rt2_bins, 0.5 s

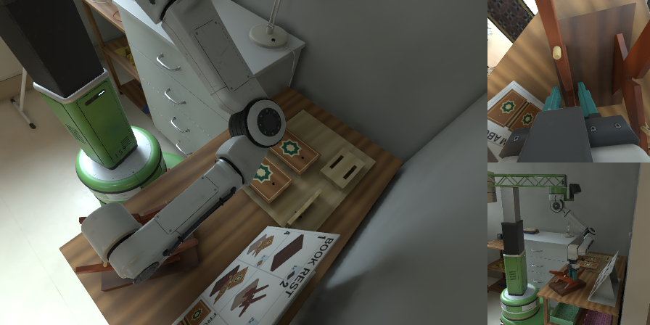R 497 -347 111, 0 0 -100, -69 72 0, 36. Base. Camera 728 -381 776, -19 52 -83, 88 47 9

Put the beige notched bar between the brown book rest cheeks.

0 148 154 194 129 127 136 158 128 128 128
